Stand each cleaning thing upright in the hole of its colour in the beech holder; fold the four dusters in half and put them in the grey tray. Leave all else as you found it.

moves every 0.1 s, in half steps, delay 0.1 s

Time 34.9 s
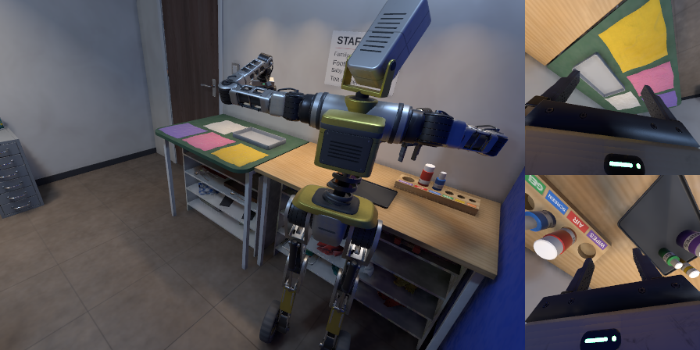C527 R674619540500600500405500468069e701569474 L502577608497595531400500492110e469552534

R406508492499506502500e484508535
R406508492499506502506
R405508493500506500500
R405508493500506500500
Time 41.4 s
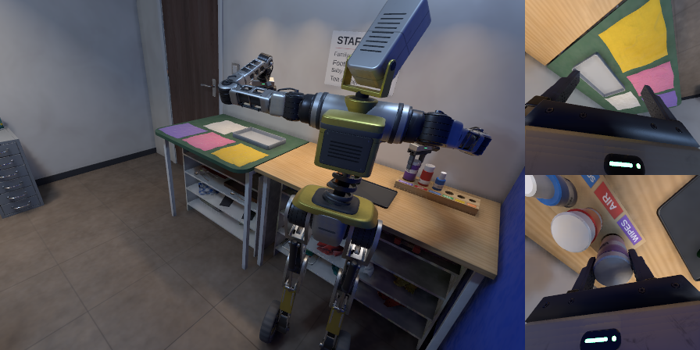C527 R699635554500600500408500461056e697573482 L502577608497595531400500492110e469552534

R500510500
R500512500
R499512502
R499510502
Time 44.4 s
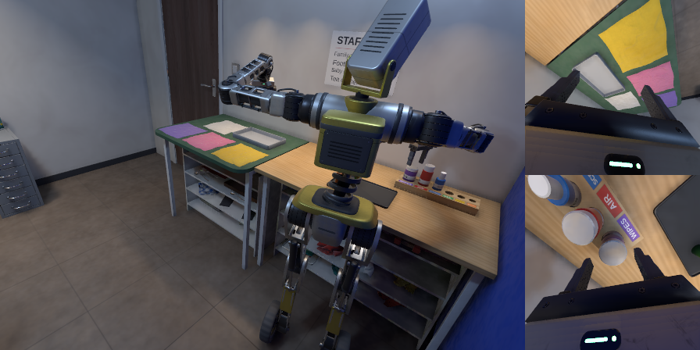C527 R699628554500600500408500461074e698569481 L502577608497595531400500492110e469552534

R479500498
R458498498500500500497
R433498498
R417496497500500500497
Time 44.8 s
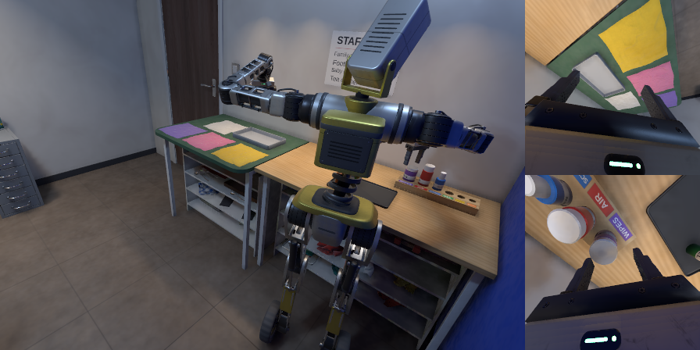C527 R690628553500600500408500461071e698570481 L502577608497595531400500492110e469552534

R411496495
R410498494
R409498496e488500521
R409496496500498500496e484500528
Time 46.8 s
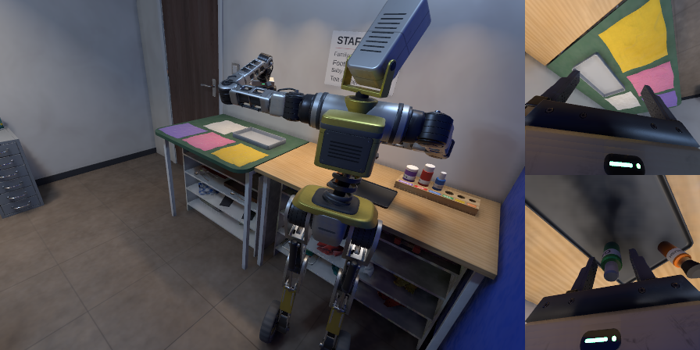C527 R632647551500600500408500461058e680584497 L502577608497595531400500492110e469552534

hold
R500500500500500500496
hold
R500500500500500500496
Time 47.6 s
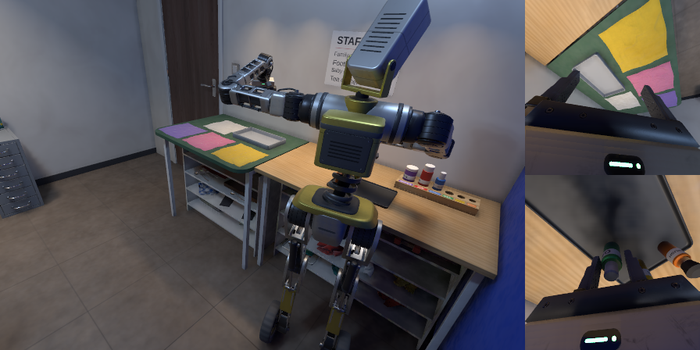C527 R632647551500600500408500461042e680584497 L502577608497595531400500492110e469552534

hold
R500500500500500500496
hold
R500500500500500500496
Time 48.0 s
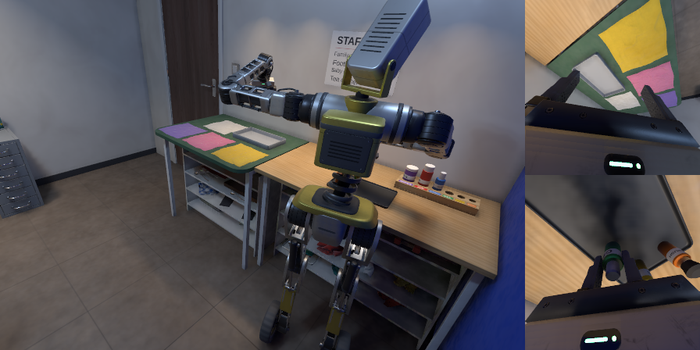C527 R632647550500600500408500461033e680584497 L502577608497595531400500492110e469552534

hold
R500500500500500500496
R500500500500500500505
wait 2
R500478500
R502456501
R508434498
R518428491
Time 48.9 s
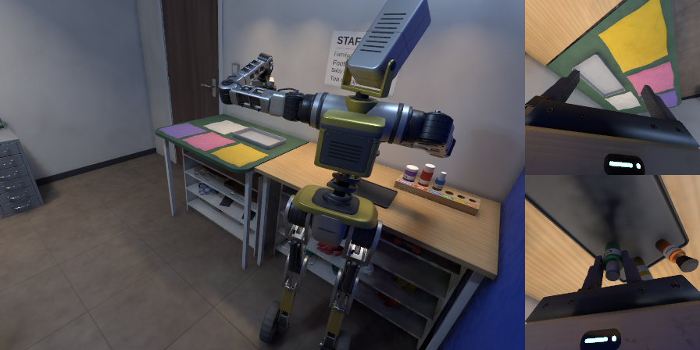C527 R632641550500600500408500461033e682581498 L502577608497595531400500492110e469552534

R542446478
R567474466
R578490461
R580498460
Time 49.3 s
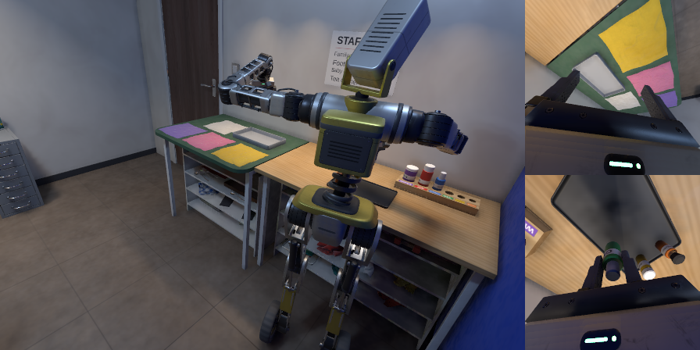C527 R643631545500600500408500461033e691577488 L502577608497595531400500492110e469552534

R579500462e547482435
R580500460
R580500460
R579500459
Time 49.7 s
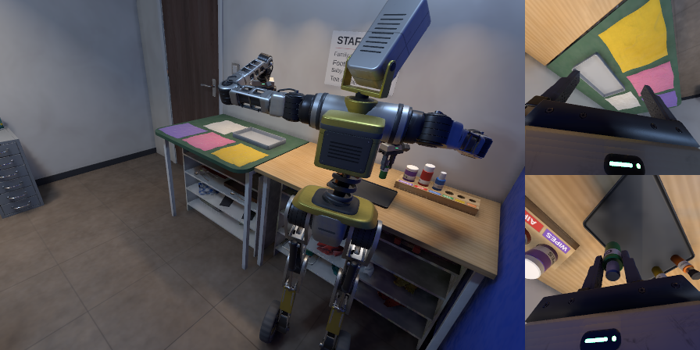C527 R661631536500600500408500461033e700573474 L502577608497595531400500492110e469552534

R580500460
R579500462
R579500462
R580500460
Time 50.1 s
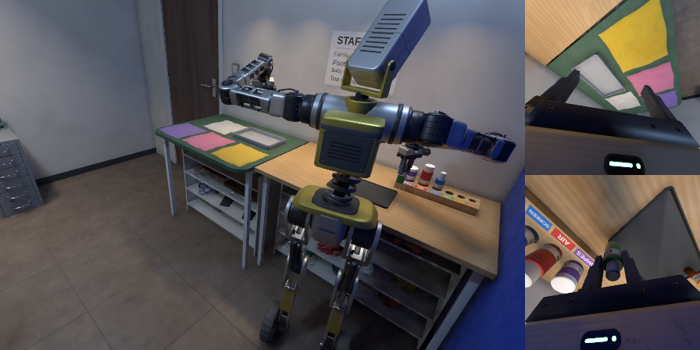C527 R678631527500600500408500461033e705570459 L502577608497595531400500492110e469552534

R580500460
R580500460
R579498462
R579498462
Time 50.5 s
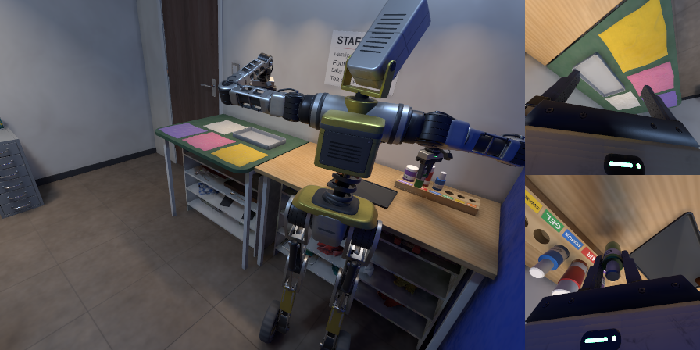C527 R696631519500600500408500461033e707566447 L502577608497595531400500492110e469552534

R581500466
R583500474e501480474
R586500491e501490496
R585498510e501502520
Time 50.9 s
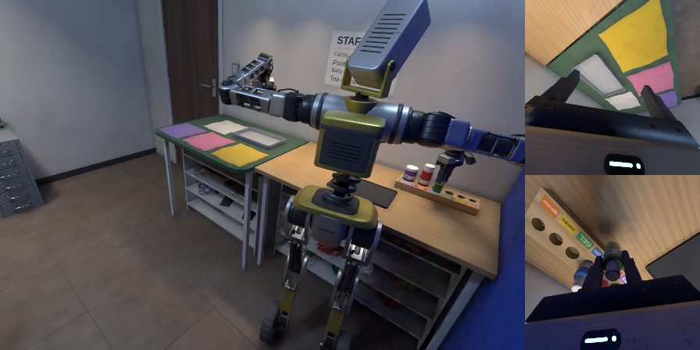C527 R714631512500600500408500461033e707563442 L502577608497595531400500492110e469552534

R575500532
R566500552501500498500
R555508554
R543516544
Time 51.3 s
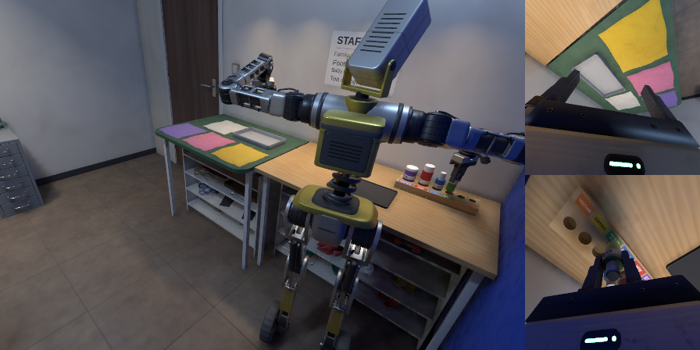C527 R730631520500600500408500461033e706566454 L502577608497595531400500492110e469552534

R525524527
R509526511
R501518503
hold
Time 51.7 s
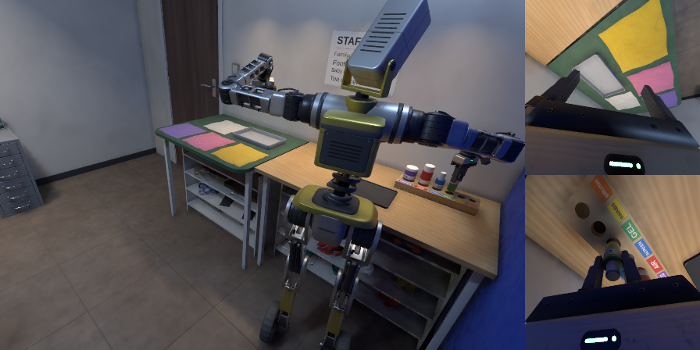C527 R735636524500600500408500461033e705569459 L502577608497595531400500492110e469552534

hold
hold
R500502500
R498506499
R498508499
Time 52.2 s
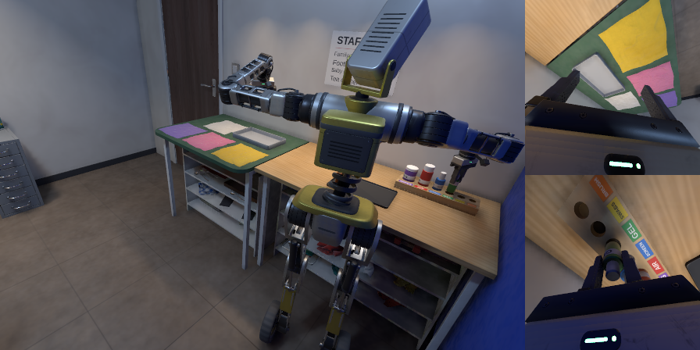C527 R735637524500600500408500461033e705569459 L502577608497595531400500492110e469552534

R498510499
R500510500
R500510500
R500510500
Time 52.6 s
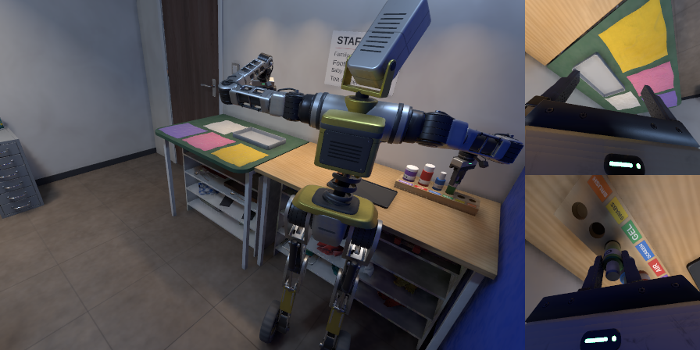C527 R734639524500600500408500461033e705570460 L502577608497595531400500492110e469552534

R499510502
R499510502
R500510500
R501510498
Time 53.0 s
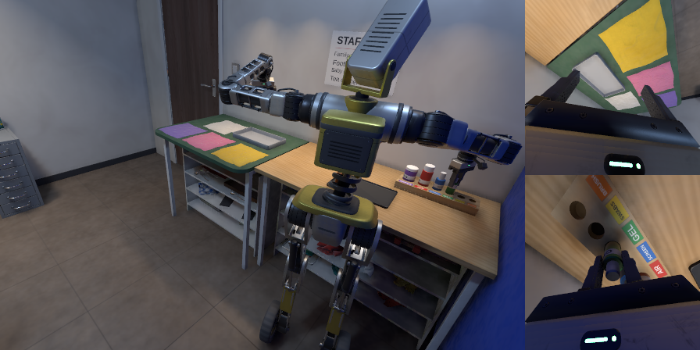C527 R734641524500600500408500461033e705571460 L502577608497595531400500492110e469552534

R500508500
R500508500
R500510500
R500510500
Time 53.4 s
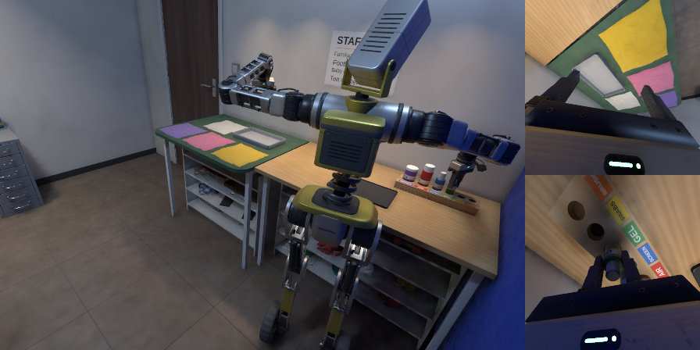C527 R734643524500600500408500461033e704572461 L502577608497595531400500492110e469552534

R500510500
R500510500
R500510500
R500506500
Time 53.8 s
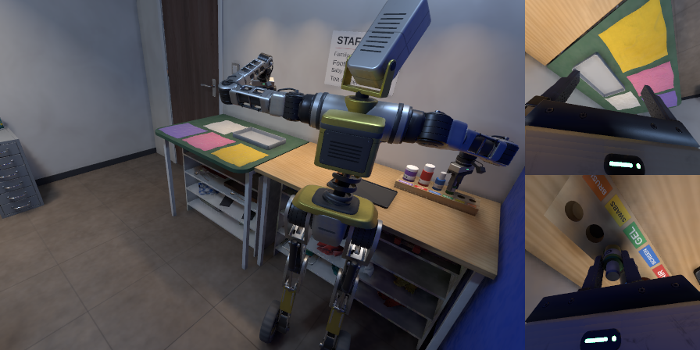C527 R734646524500600500408500461033e704573461 L502577608497595531400500492110e469552534

hold
hold
R500502500500500500518
hold
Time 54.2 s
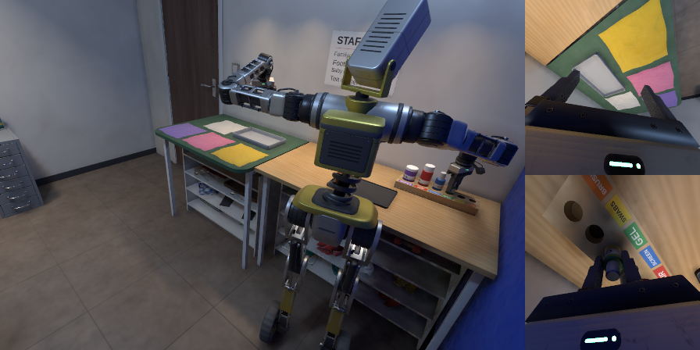C527 R734646524500600500408500461051e704573461 L502577608497595531400500492110e469552534

hold
hold
R497482501
R500452500
R500430500
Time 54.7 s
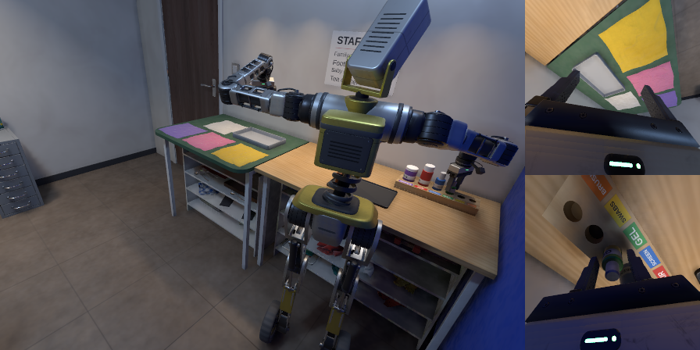C527 R734643524500600500408500461051e704571460 L502577608497595531400500492110e469552534

R500426500e509466487
R500426500
R500426500
R500444500
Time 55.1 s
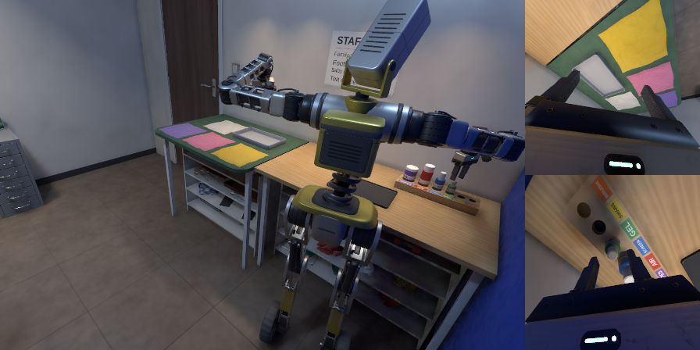C527 R734627524501600500408501461051e706565458 L502577608497595531400500492110e469552534

R501474498
hold
hold
R478500507
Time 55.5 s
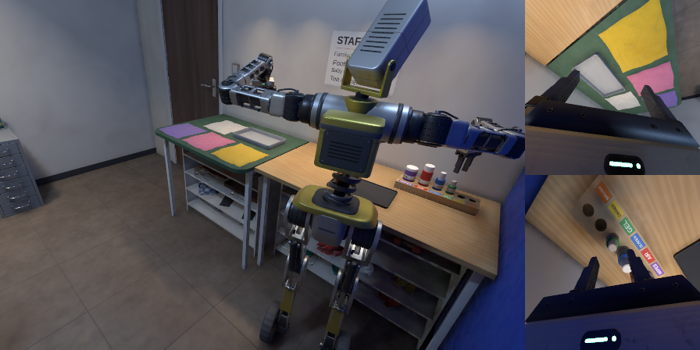C527 R734622524500600500408500461051e706564457 L502577608497595531400500492110e469552534

R455500513
R432498519
R415496522500500500503
R408496525
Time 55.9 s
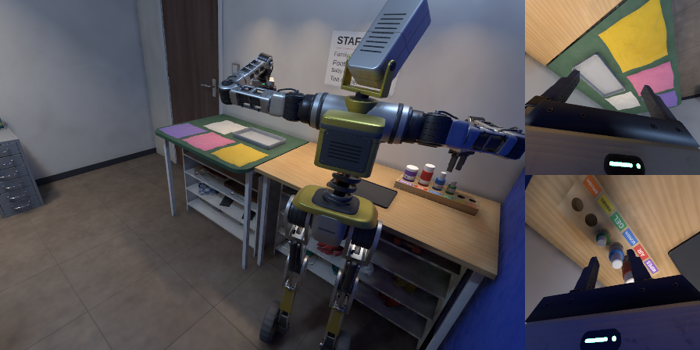C527 R723621527501600500408501461051e706564457 L502577608497595531400500492110e469552534

R408498525
R409498523499500502500e496502519
R409498523e495500528
R408500525e493504532
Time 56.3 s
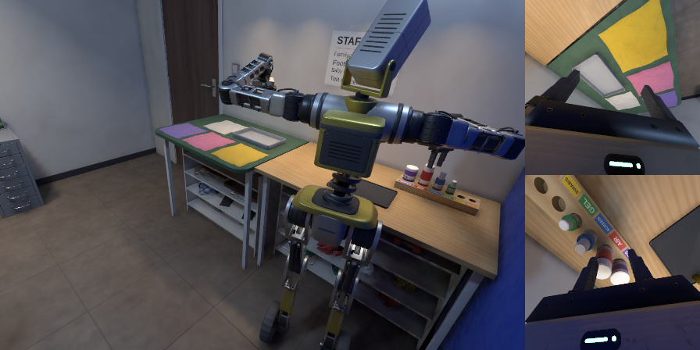C527 R703621532501600500408501461054e706565461 L502577608497595531400500492110e469552534

R408502525e491508535
R408504525
R410506526
R410508526
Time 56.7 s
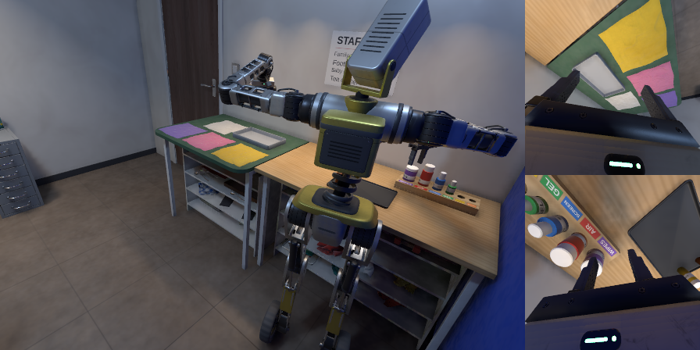C527 R683621538500600500408500461054e703567470 L502577608497595531400500492110e469552534

R410508526
R410508526
R410508526
R410508526e466508557
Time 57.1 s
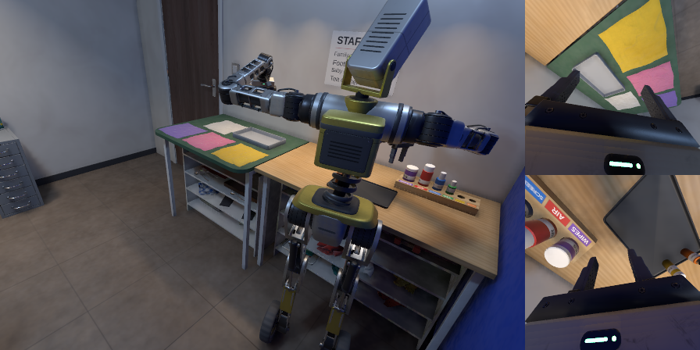C527 R663623544500600500408500461054e697571483 L502577608497595531400500492110e469552534

R410510526e463504557
R410508526e456510557
R410508526e450516556
R410508526e446512555
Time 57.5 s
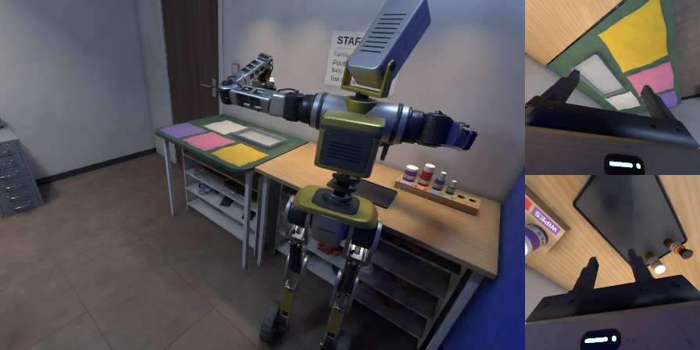C527 R643625550500600500408500461054e687573496 L502577608497595531400500492110e469552534

R410508526e442510553
R410508526e439506550
R414514524
R430536520
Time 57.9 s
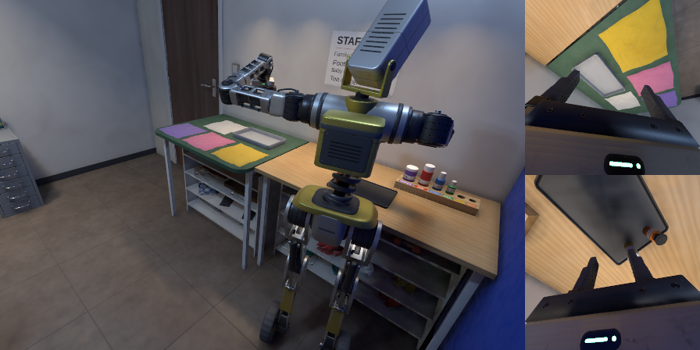C527 R623627555500600500408500461054e674575507 L502577608497595531400500492110e469552534

R451560512
R474572506
R493568503
R500554500
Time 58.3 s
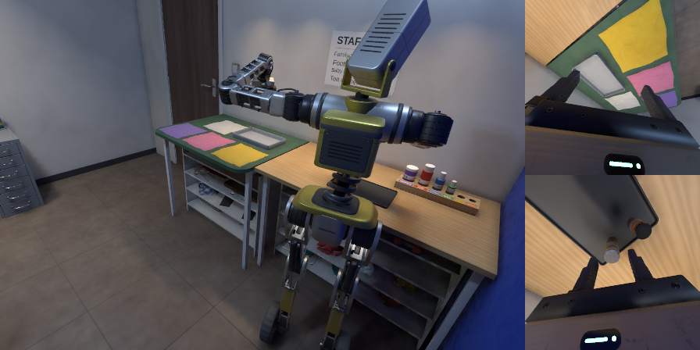C527 R614640558500600499408500461054e666582509 L502577608497595531400500492110e469552534

R500538500
R500520500
hold
hold
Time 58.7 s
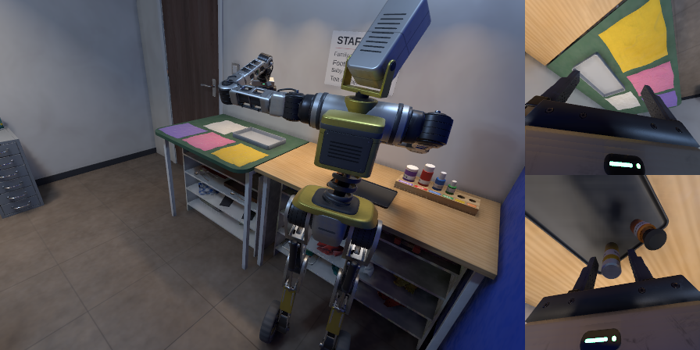C527 R614647558500600500408500461054e665584508 L502577608497595531400500492110e469552534

R500500500500500500496
hold
R500500500500500500496
hold
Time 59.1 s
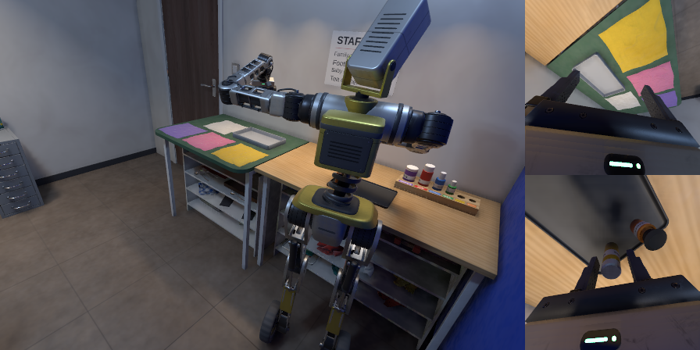C527 R614647558500600500408500461045e665584508 L502577608497595531400500492110e469552534

R500498500500500500496
hold
R502500501500500500496
hold
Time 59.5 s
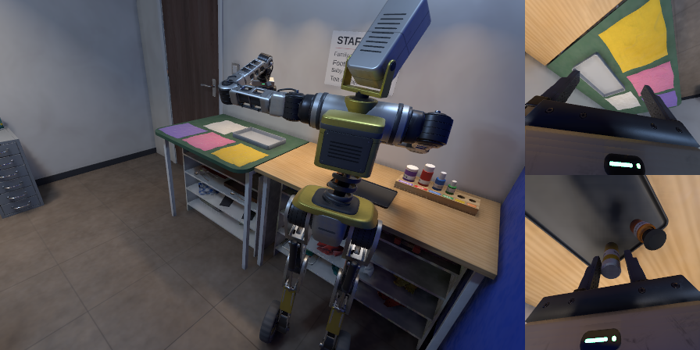C527 R614647558500600500408500461037e665584508 L502577608497595531400500492110e469552534

R500500500500500500496
hold
R500500500500500500496
R500500500
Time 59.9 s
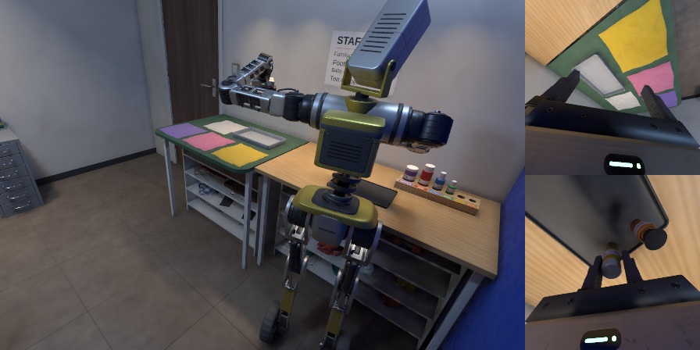C527 R614647558500600500408500461029e665584508 L502577608497595531400500492110e469552534

R500500500500500500496
hold
R500500500500500500496
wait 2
R500478500
R501456498
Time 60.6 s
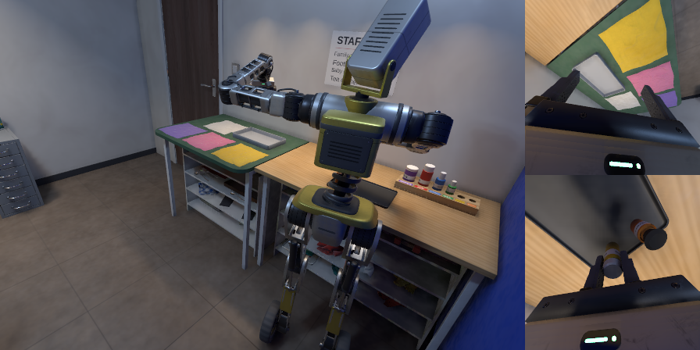C527 R614646558500600500408500461029e666583508 L502577608497595531400500492110e469552534

R511436495
R526428491e534462496
R552444484
R573470475
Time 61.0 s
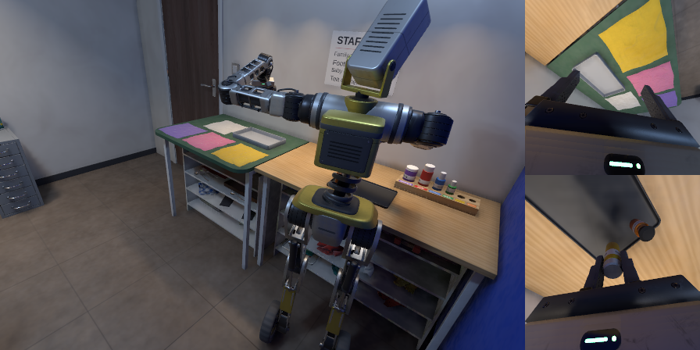C527 R618632557500600500408500461029e673577507 L502577608497595531400500492110e469552534

R584484470
R586488469
R585490471
R585490471
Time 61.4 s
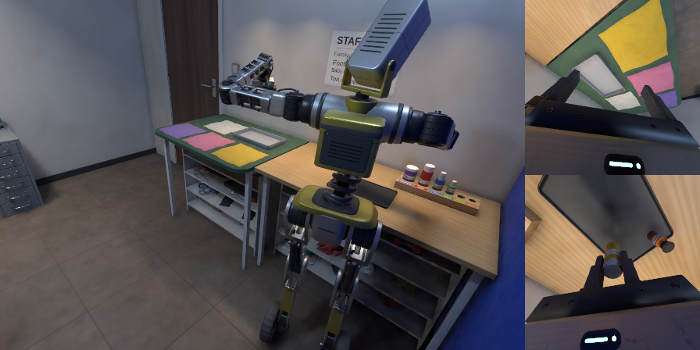C527 R636629550500600500408500461029e687575495 L502577608497595531400500492110e469552534

R586490469
R585490468
R584490470e542478442
R585492471
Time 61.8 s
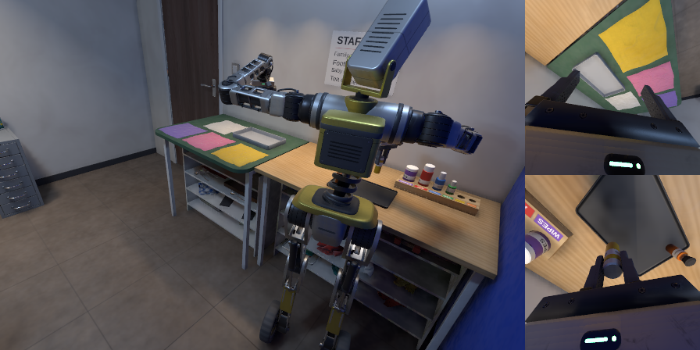C527 R655626543500600500408500461029e697572482 L502577608497595531400500492110e469552534

R585490471
R585490471
R584490470
R585490471
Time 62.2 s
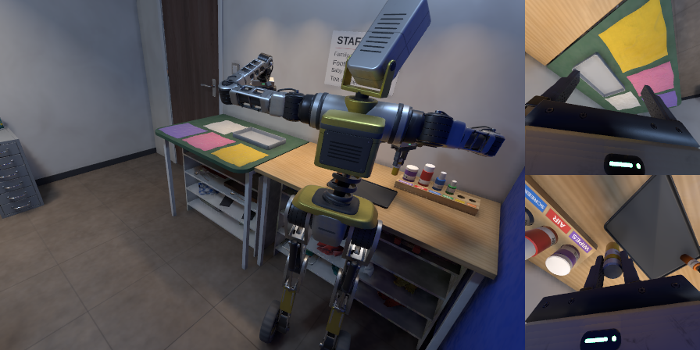C527 R674624537500600500408500461029e703568469 L502577608497595531400500492110e469552534

R585490471
R585490468
R586490469
R585490471
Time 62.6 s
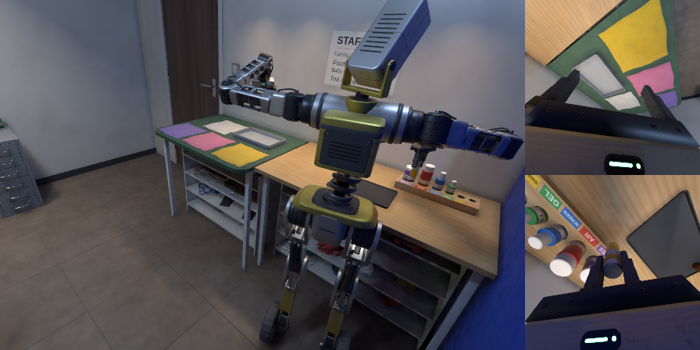C527 R692622530500600500408500461029e706565458 L502577608497595531400500492110e469552534

R585490471
R585488471
R584488470e504484473
R584490470e503484478
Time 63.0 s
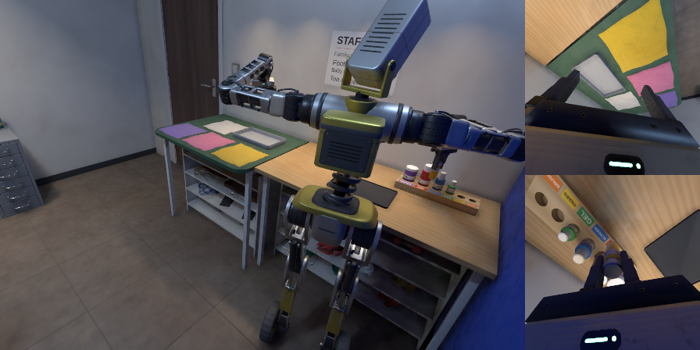C527 R711620523500600500408500461029e707563450 L502577608497595531400500492110e469552534

R586492474
R587494479
R589498486
R586506491500500500500
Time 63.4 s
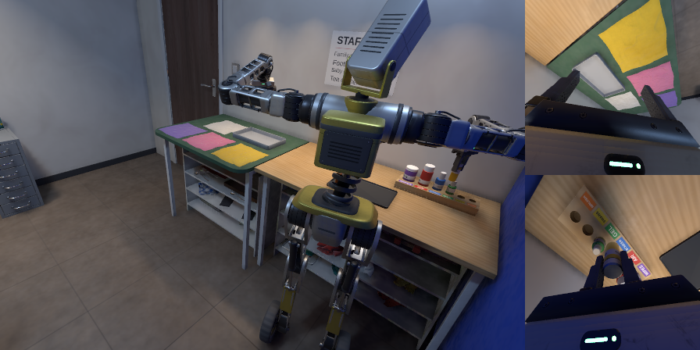C527 R730618518500600500408500461029e707562450 L502577608497595531400500492110e469552534

R569530494
R547554498
R523568501
R507566500
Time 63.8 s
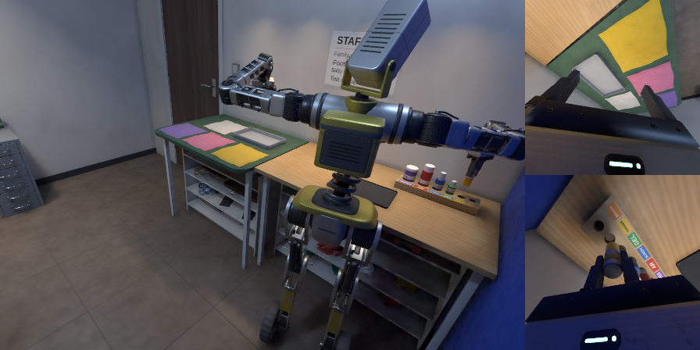C527 R744626516499600500408499461029e706565456 L502577608497595531400500492110e469552534

R500554500
R499536502
R499518502
hold
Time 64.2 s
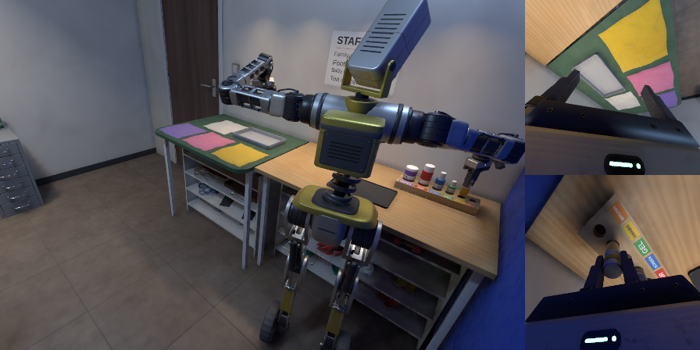C527 R744636517500600500408500461029e706569457 L502577608497595531400500492110e469552534

hold
hold
R500502500
R500506500
R498510499
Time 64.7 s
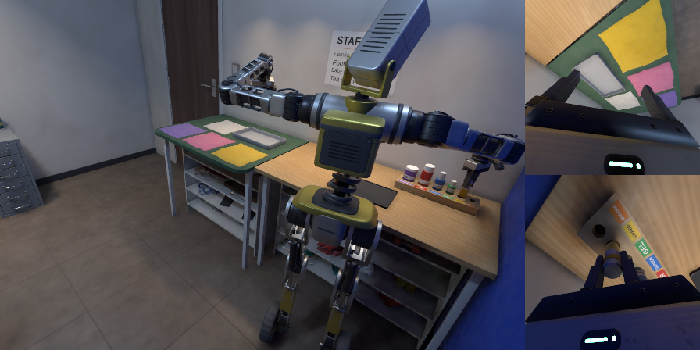C527 R744637516500600500408500461029e706569457 L502577608497595531400500492110e469552534

R500512500
R499510502
R499510502
R500510500
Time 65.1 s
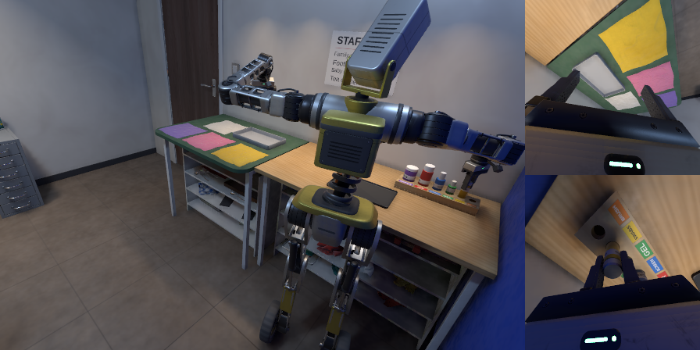C527 R744640517500600500408500461029e705570457 L502577608497595531400500492110e469552534

R500510500
R500510500
R500510500
R500510500
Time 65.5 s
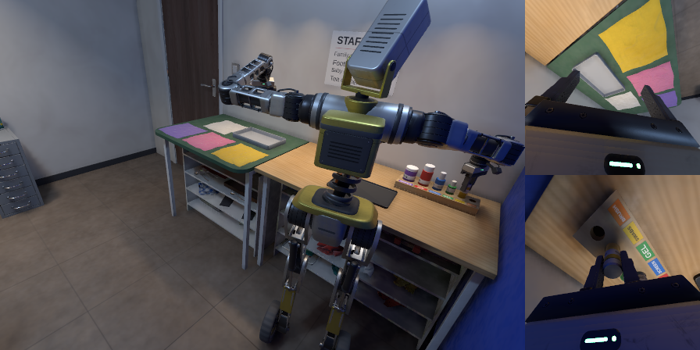C527 R744642516500600500408500461029e705571458 L502577608497595531400500492110e469552534

R500510500
R500510500
R500510500
R500510500e499496504
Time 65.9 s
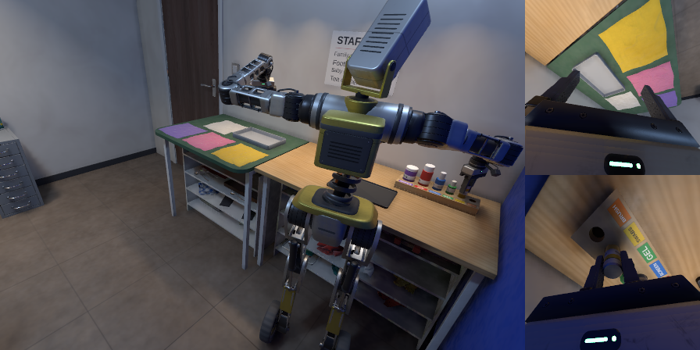C527 R744644516500600500408500461029e705572459 L502577608497595531400500492110e469552534

R500510500
R500508500
hold
R500502500
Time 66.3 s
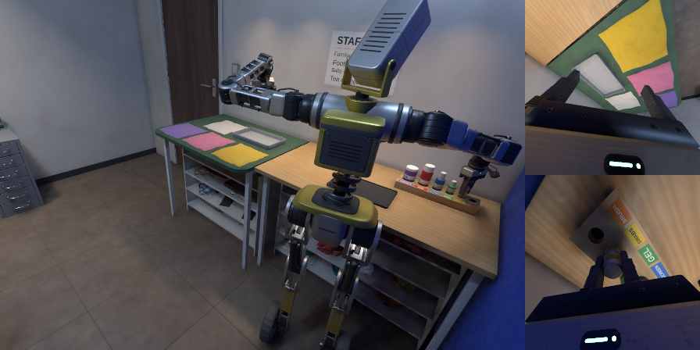C527 R744646516500600500408500461029e705571459 L502577608497595531400500492110e469552534

hold
hold
R500502500500500500517
hold
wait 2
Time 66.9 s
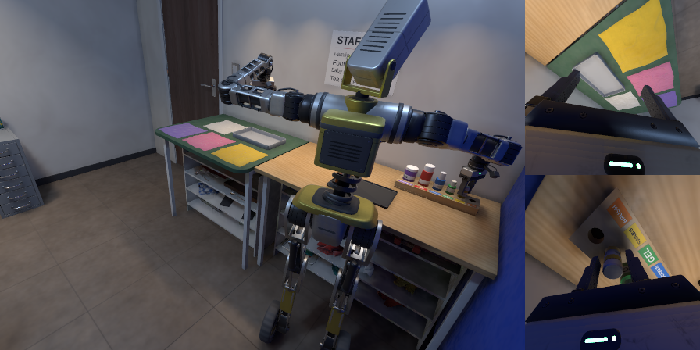C527 R744646516500600500408500461046e705571459 L502577608497595531400500492110e469552534

R500484500
R500458500
R500438500
R500434500
